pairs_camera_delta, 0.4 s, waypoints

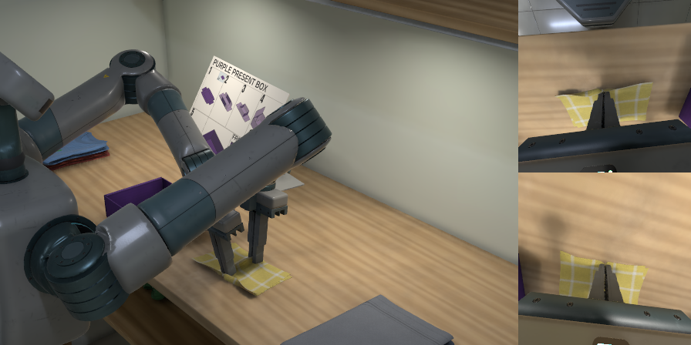R -8 187 1877, -7 94 33, 67 29 -69, 3. L -67 210 1830, 19 83 53, -67 -29 69, 2. Base. Camera 1754, -3 -91 -41

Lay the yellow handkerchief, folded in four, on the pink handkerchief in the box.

R: position x=-22 y=-147 z=-69 rotation rx=-0.8 ry=+2.6 rz=+2.4 grip=-2 | L: position x=-25 y=-148 z=-65 rotation rx=+0.6 ry=+3.0 rz=+0.5 grip=-2 | base forward=+0 left=+0 turn_left=+0.0
